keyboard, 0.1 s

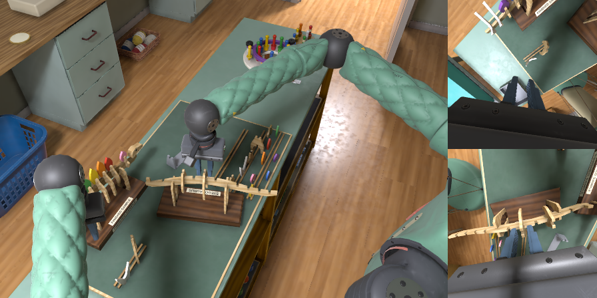R -54 873 721, 0 100 0, -99 0 14, 21. L -306 793 465, 0 100 0, 97 0 26, 20. Camera 1069, 0 73 68, 100 0 0

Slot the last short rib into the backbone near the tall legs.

R> d3 r10 w4 q1
